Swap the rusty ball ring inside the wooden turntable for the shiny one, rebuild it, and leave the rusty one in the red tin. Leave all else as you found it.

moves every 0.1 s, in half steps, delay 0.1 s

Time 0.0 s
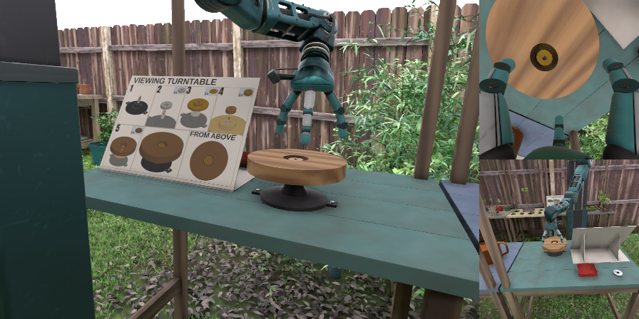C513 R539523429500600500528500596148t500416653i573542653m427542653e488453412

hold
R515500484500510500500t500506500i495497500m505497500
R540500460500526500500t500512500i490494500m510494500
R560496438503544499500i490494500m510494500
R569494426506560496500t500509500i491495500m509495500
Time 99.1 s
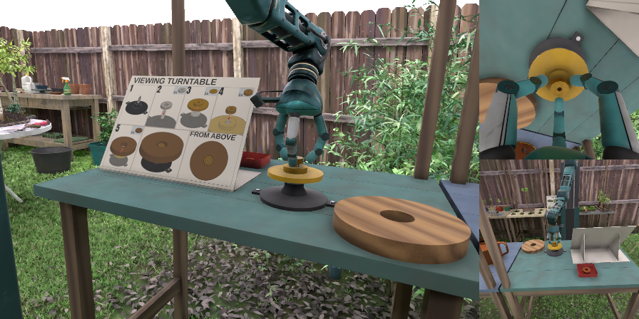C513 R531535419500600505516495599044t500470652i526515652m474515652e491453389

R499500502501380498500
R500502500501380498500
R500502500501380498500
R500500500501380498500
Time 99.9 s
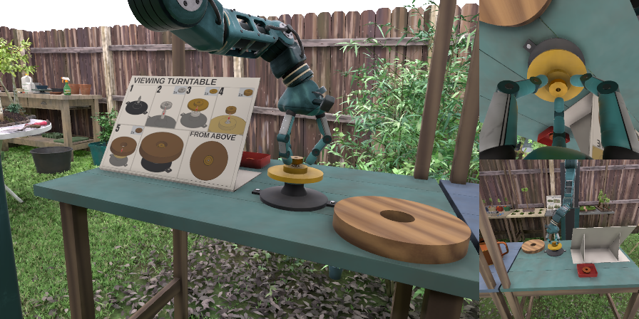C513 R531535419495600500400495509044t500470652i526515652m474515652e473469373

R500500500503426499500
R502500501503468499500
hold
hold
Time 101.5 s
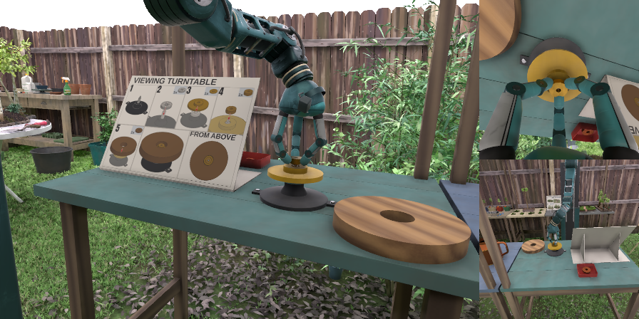C513 R530535419497600503427496568024t500480652i517510651m482510651e476466378

R500498500499610502500
R501498498499610502500
R501498498500610500500
R501498498500610500500
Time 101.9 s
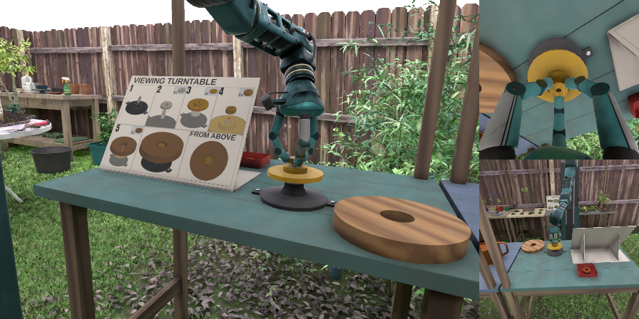C513 R530536420500600505499495600024t500480652i517510651m482510651e487456388

R501498498500610500500
R501498498502610501500
R502498496502612501500
R500498496502612501500
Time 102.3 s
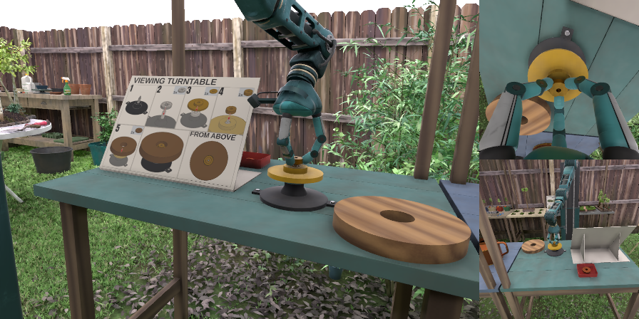C513 R530536420504600503571495570024t500480652i517510651m482510651e496448390

R500498496502612501500
R500498496502610501500
R500498496502610501500
R499498497502612501500i472483480m527483481
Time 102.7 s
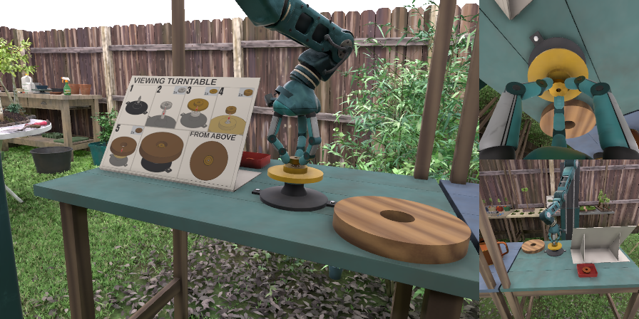C513 R531536420504600499600496497024t500480652i517510651m482510651e497452383

R497498497503612499500
R497498497501610498500i472483480m527483481
R497498497501610498500i473483480m527483481
R497498497501612498500i473483480m527483481
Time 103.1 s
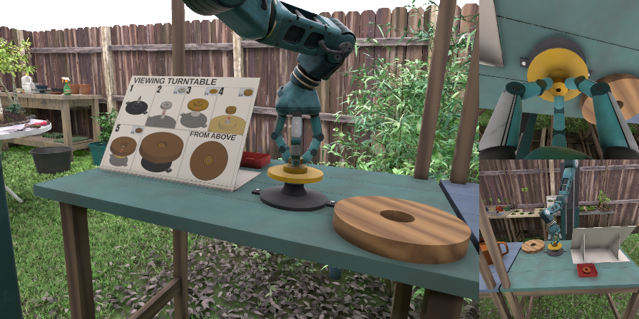C513 R531536419502600495559495419024t500480652i517510651m482510651e486464371

R497498497501612498500i473483480m527483481
R496498498502604496500i473483480m527483481
R496498498503566497500i473483480m527483481
Ri473483480m527483481
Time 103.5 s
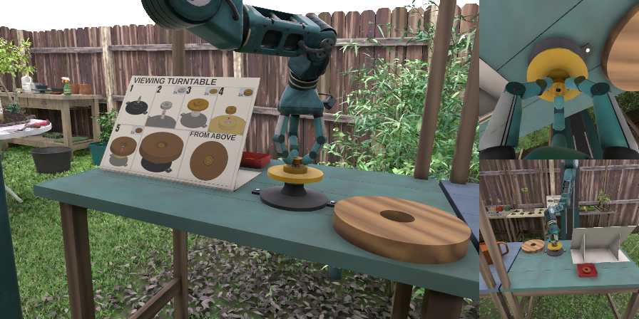C513 R531536419499600496495496400024t500479652i517510651m482510651e477469366

R497498501501504498500i473482480m526483481
Ri473482480m526482481
Ri473482480m526482481
Rt500519490i479486486m521486487
R497498501501498498500t500507497i492495496m507495496
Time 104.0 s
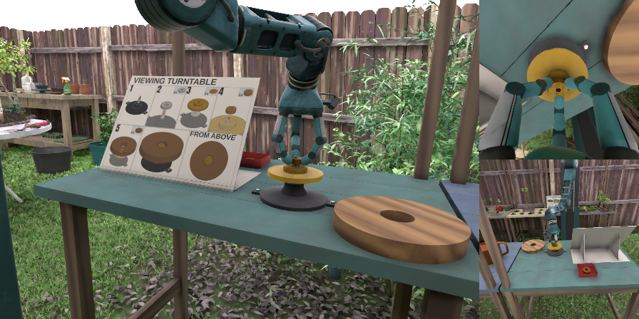C513 R531536419499600496493496400024t500479652i517510651m482510651e477470366

R498498499501496498500t500499500i501500500m499500500
R497498501501492498500t500499500
R497498501499484497500t500499500i501501500m499501500
R498498499499468497500t500498500i501501500m498501500
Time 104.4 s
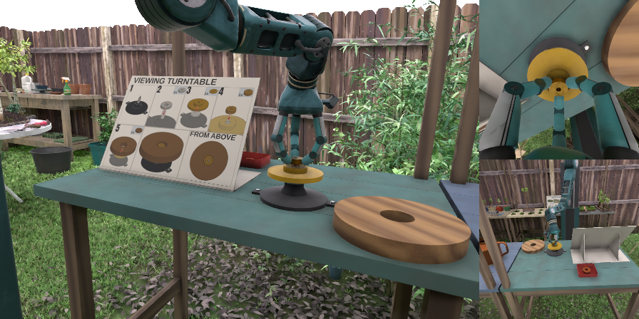C513 R531535419500600496499496400029t500477652i520511652m481511651e477469366

R500500500500448500500t500495500i504503500m495503500
R502500501500418500500t500493500i506504500m494503501
R502500501500394500500t500494500i506504500
R502498501500382500500t500497500i504502500m497502501
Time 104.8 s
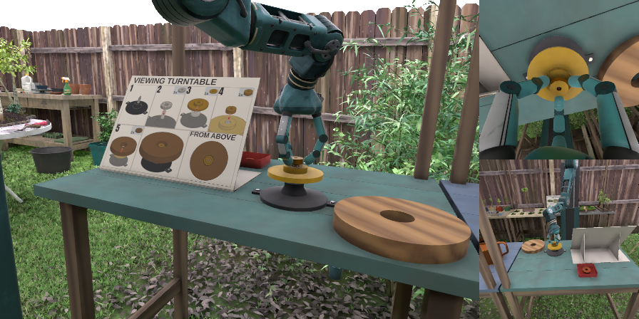C513 R530536419503600496552495415041t500470652i525514652m476514652e484465370

R500498500500380500500i501501500
R500498500499380502500
R500500500499380502500
R500498500500380500500
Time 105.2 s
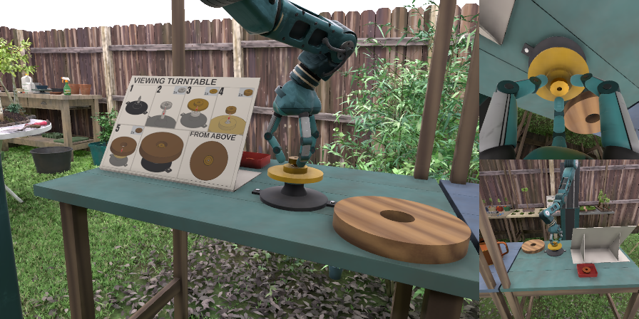C513 R531536419505600500599495486044t500469652i527515652m474515652e495455380

R500498500500380500500
R500498500498380499500
R500500500498380499500
R499500502498380499500
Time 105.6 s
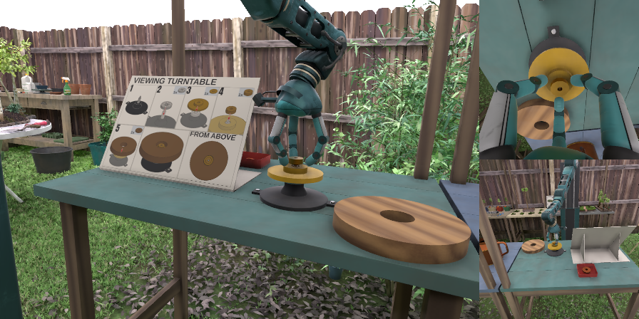C513 R531535419503600503581495559044t500469652i526515652m474515652e498449388

R499500502499380497500
R500500500501378498500
R500500500501378498500
R502500501501380498500
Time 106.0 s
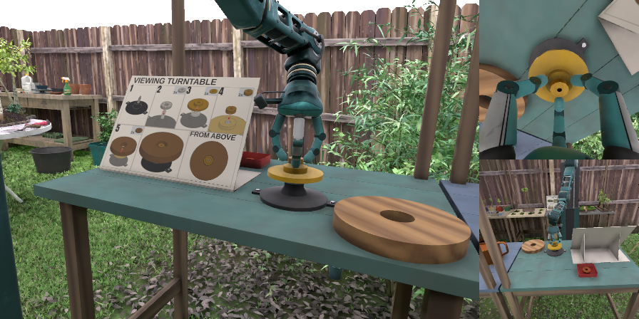C513 R531535419499600505494495600044t500469652i526515652m474515652e488456388

R500500500499380497500
R500502500501380498500
R500502500501380498500
R499500502501380498500
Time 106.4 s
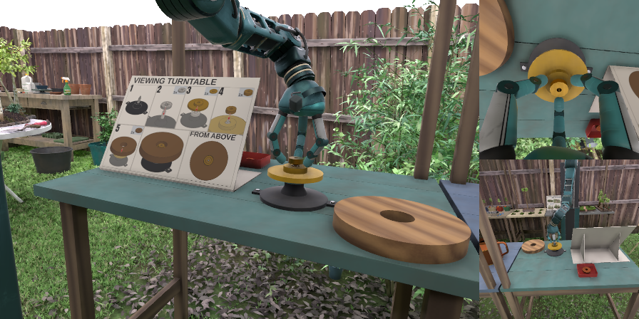C513 R531535419495600503426495567044t500469652i526515652m474515652e479463381

R499500502503380499500
R500500500503384499500
R500500500503390499500
R502500501503426497500
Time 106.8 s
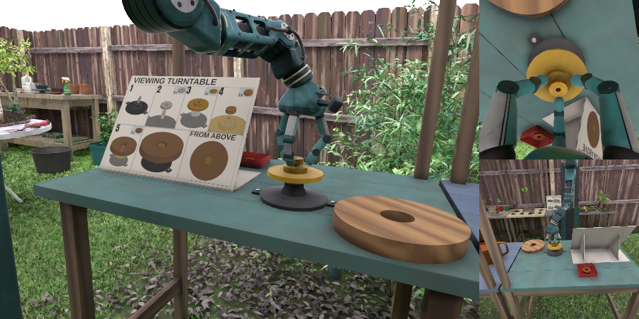C513 R530535419495600499401495488044t500469652i526515652m474515652e472470371

R502500501503470497500
R500500500
hold
Rt500502500i499500500m501499500
R500500500499502502500t500507500i494497500m506496500
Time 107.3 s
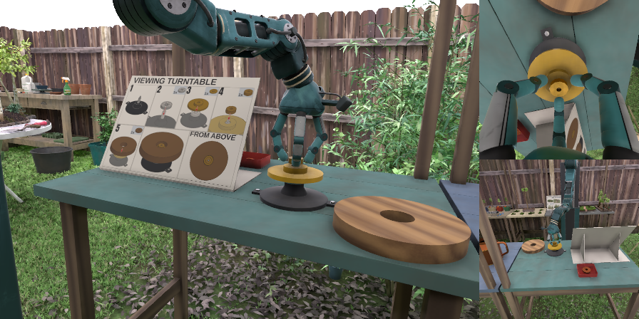C513 R531535419496600499406496465044t500469652i526515652m474515652e470471367

R499500497499504502500t500512500i490494500m510494500
R500500500500508500500t500512500i490494500m511494500
R500500500500512500500t500510500i490494500m506496500
R498500499500528500500t500507496i493496496m510494494
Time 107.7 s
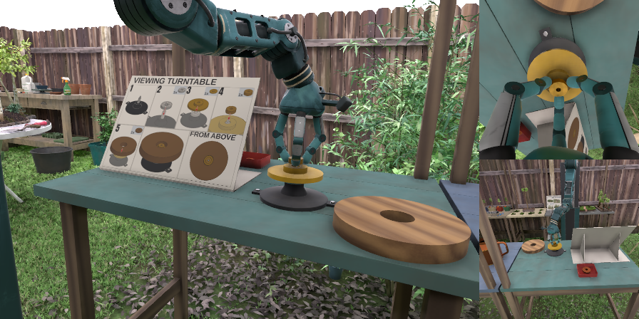C513 R531535419496600499405496469027t500478654i519511653m481511654e470471368

R498502499500546500500t500516490i481489487m522487485
R496502498499572502500t500526484i471483478m533481475
R498500499499596502500i472484479
R498498499497608501500t500525486i473484480m531482477
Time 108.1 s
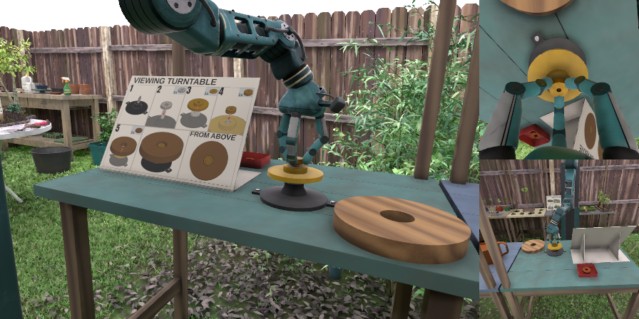C513 R531536419495600501400495501024t500479652i517510651m482511652e471470370

R498498499497610501500i473485481
R498498499498610499500
R500498500498610499500
R500498500499610502500
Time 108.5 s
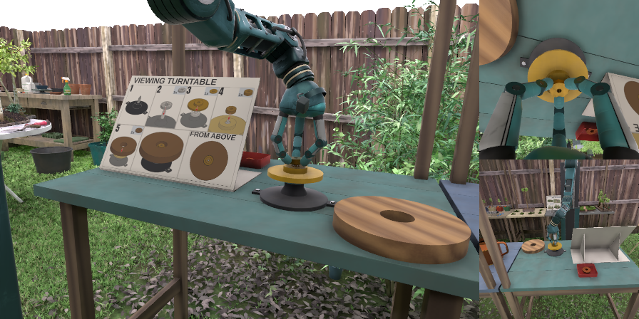C513 R531536419498600504439495579024t500480651i516509651m482511652e481462383

R500498500499610502500
R500498500499610502500
R500498500499610502500
R500498500499610502500
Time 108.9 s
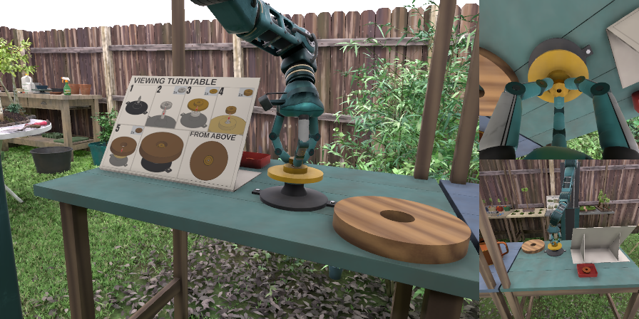C513 R530536419501600505515495599024t500480651i517510651m482511652e492452390

R501498498500610500500
R501498498500610500500
R501498498500612500500
R501498498502612501500
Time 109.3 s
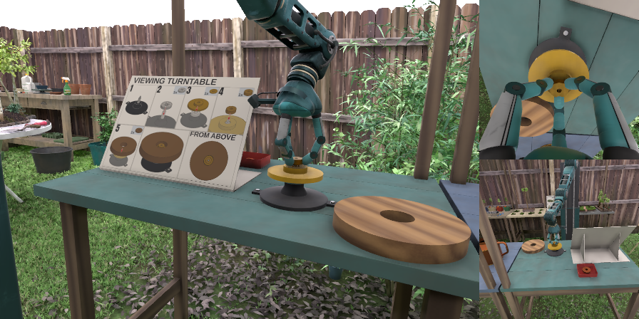C513 R530536419504600502575496566024t500480651i517510651m482511652e498447390

R502498496502610501500
R502498496502610501500
R502498496502610501500
R502498496501612498500
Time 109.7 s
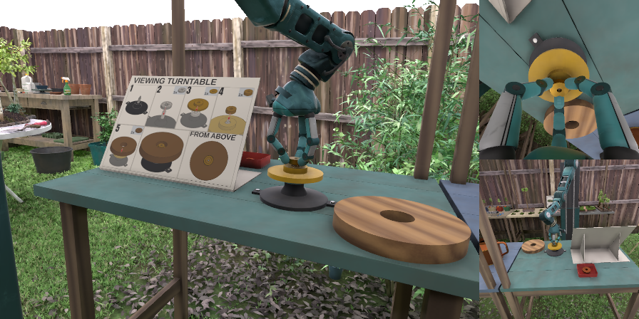C513 R530536420504600499600496491024t500480651i517510651m482510652e496454382

R500498496501612498500
R500498496501612498500
R500498496501612498500
R500498496501612498500
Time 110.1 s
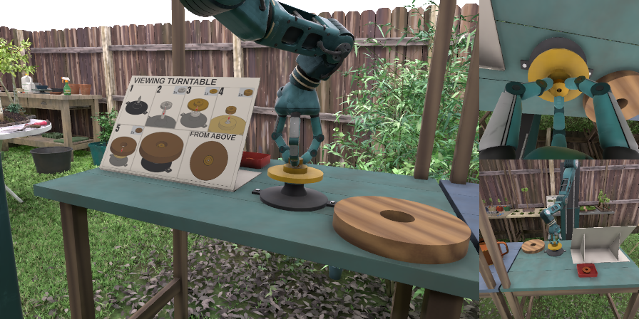C513 R531536420501600495554495416024t500480651i517510651m482510652e484465370

R498498495502608496500t500524487i473486482m531482477
R498498495502576496500i473486482
R497498497i473486482
R497498497501508498500i473486482
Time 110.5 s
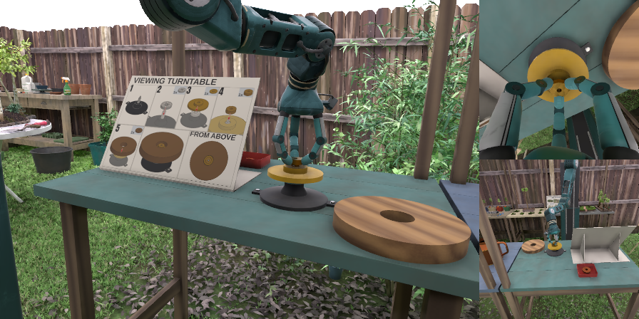C513 R531536420499600495494495400024t500480651i517510651m482510652e477469366

Ri473486482
Ri473486482
Rt500521489i476488485m527484481
R497496497501496498500t500509496i489495495m512493494
Rt500499500i500500501m500500501
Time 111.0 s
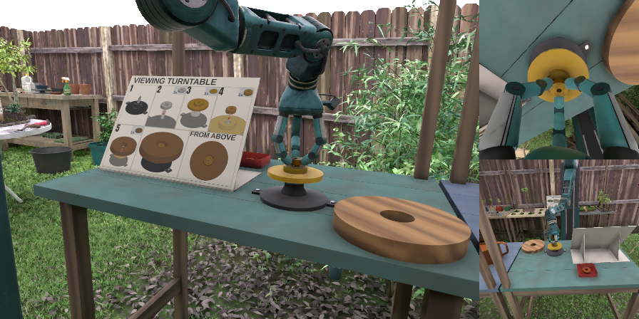C513 R531536420499600496492496400024t500480651i517510651m482510652e477469366

R497498497501492498500t500499500i501500500m499501500
R499498497499486497500t500499500i501501500m499501500
R499500497499472497500t500499499i501501499m498501499
R500500500500454500500t500497499i503502499m496502499
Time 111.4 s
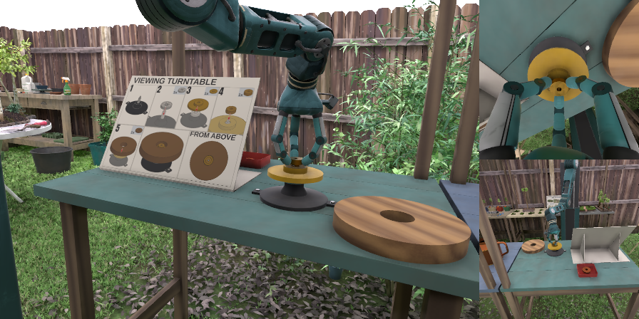C513 R531536419499600496498496400029t500476652i519511652m481511652e477469366

R500500500500424500500t500494500i506504500m494504500
R503498499500396500500i507504500
R503498499502384501500i504503501
R502500501502382501500
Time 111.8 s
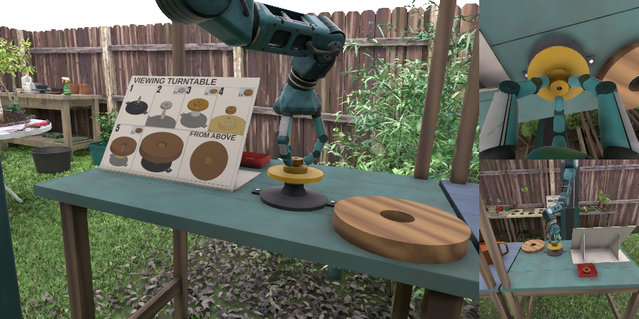C513 R530536419502600496549495413040t500471652i524514652m476514652e484466370

R501500503500380500500
R499498502500378500500
R500498500500380500500
R500498500500380500500
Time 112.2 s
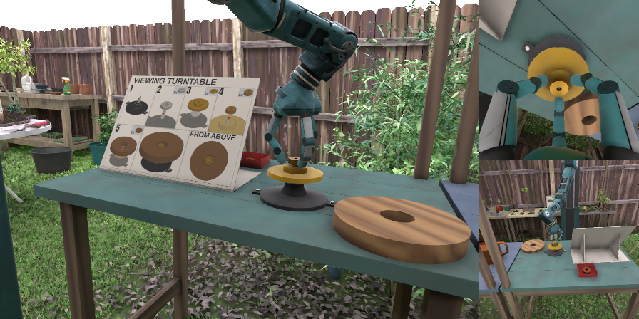C513 R531536419505600500598495482043t500470652i526515652m474515652e495456380

R500498500500380500500
R500498500498380499500
R499500502498380499500
R499500502500380500500
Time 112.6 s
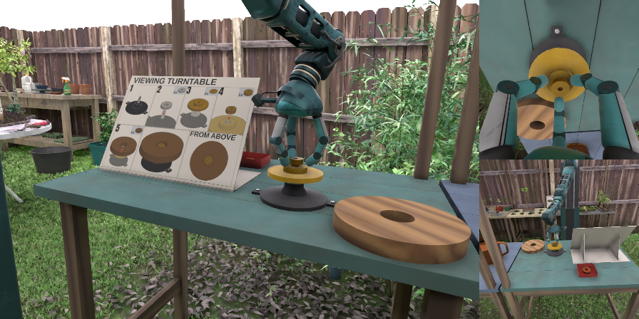C513 R531536419503600504568496573043t500470652i526515652m474515652e497447391

R499500502501380498500
R500500500501380498500
R500500500501378498500
R500500500501380498500
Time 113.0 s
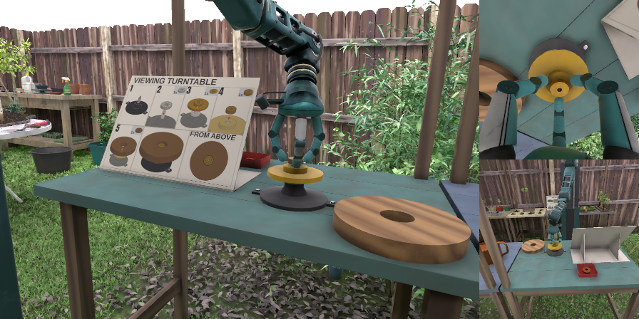C513 R531536419499600505498495600043t500470652i526515652m474515652e489455388

R499502502501380498500
R500502500501380498500
R500500500501378498500
R500500500503380499500
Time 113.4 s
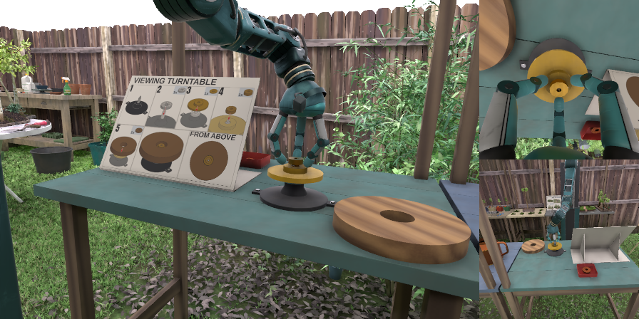C513 R531536419495600502415495553043t500470652i526515652m474515652e475467376

R500500500503384499500
R500500500503388499500
R501500503503418499500
R501500503503462499500
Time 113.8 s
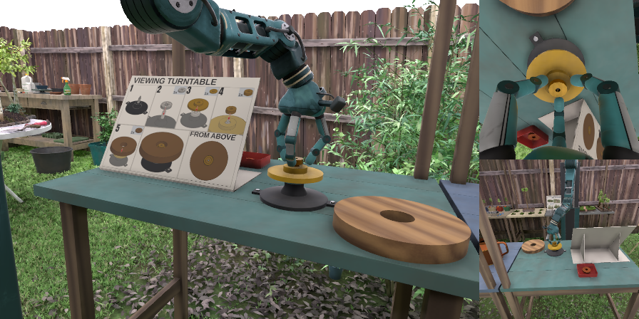C513 R531536419495600498404495473043t500470652i526515652m474515652e471471368

hold
R500500500
R500500500502500501500
Rt500505500i495497500m505497500
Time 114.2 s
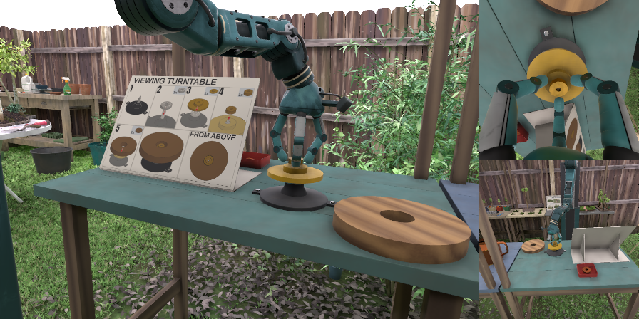C513 R531536419496600498407495465043t500470652i526515652m474515652e470471367

R501500498500504500500t500511500i490494500m510494500
R501500498500508500500t500511500i490494500
R500500500500512500500t500511500i490494500m510494500
R500500500500524500500t500504498i495497497m507496496
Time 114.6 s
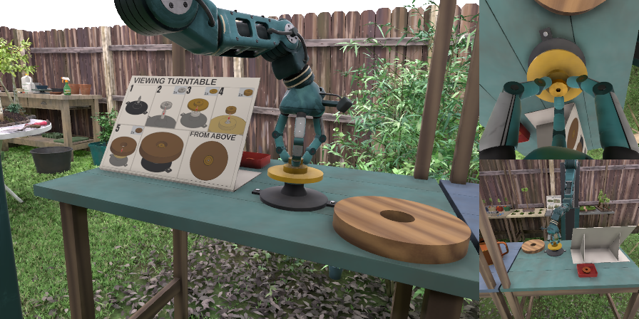C513 R531536419496600499405495468027t500478653i518511653m480511653e470471368

R500502500500542500500t500511493i486492490m517490489
R500502500500566500500t500518488i477487483m526485481
R500500500499590502500t500517491i481489488m522487486
R501498498499606502500t500516492i482490489m521488487
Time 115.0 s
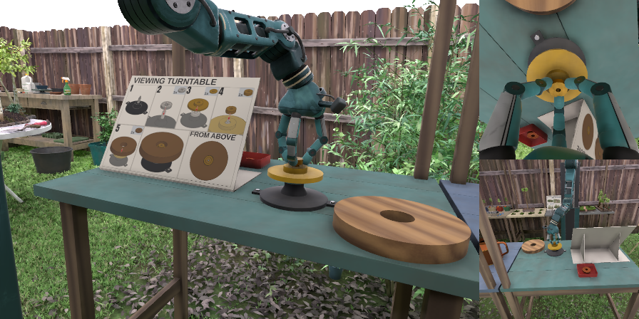C513 R530536419495600501400495505024t500479651i516509651m482510652e472469372

R501498498498612499500t500518491i480488487m523486485
R503498499498612499500t500521489i477487485m526484482
R503498499497610501500t500523487i474485482m529483479
R503498499499610502500
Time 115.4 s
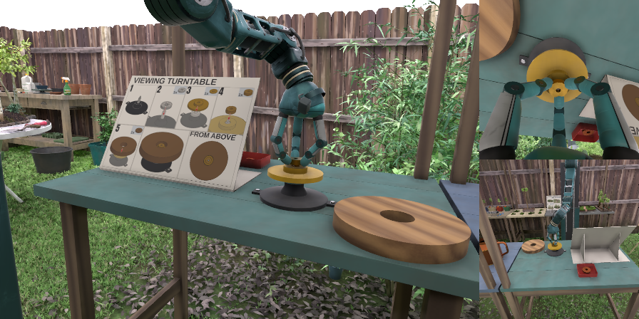C513 R530536419497600504428495569024t500479651i517510651m482510651e478465380

R501498498499610502500m529483480
R502496496499612502500m528483480
R502496496499612502500
R502496496499610502500
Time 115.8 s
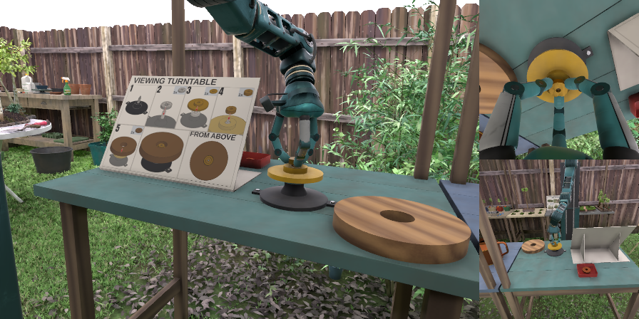C513 R530536420500600505500495600024t500479651i517510651m482510651e488455388

R502496496501612503500
R500496496501612503500
R500496496501612503500m528482480
R500498496501612503500m528482480
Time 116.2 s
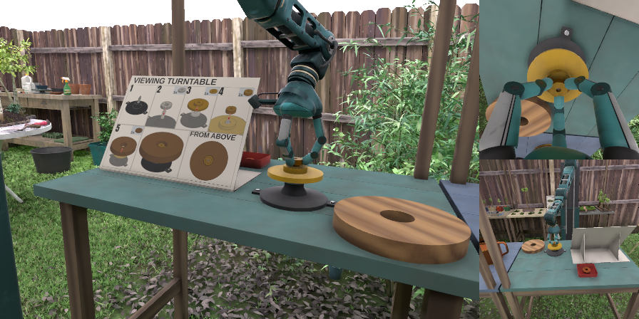C513 R531536420504600503572495569024t500479651i517510651m482510651e498447390

R500498496502612501500m528482480
R500498496502612501500m528482480
R500498496502612501500m528482480
R500498496502612501500m528482480
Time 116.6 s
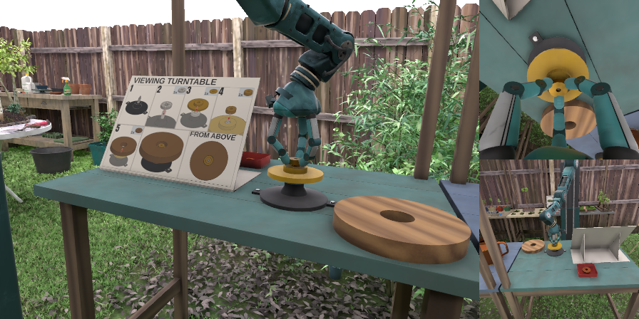C513 R531536420505600499600495495024t500479651i517510651m482510651e497453382

R499498497502612501500m527482480
R497498497503612499500i475484482m527482480
R497496497503612499500i475484482m527482480
R499498497503612499500i475484482m527482480
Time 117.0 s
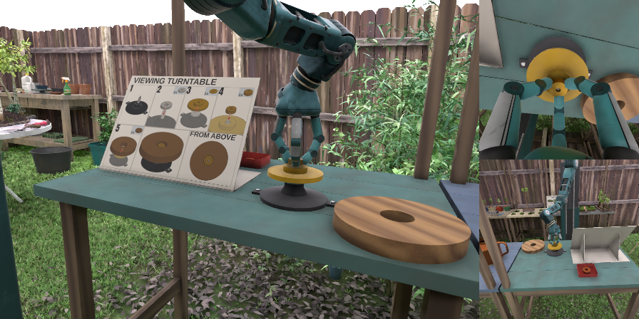C513 R531536419502600496566495425024t500479651i516510651m483510651e488463372

R499498497503612499500i475484482m527482480
R498496499503584499500i475484483m527482480
R498496499503540499500i475484483m527482480
Ri475484483m527482480
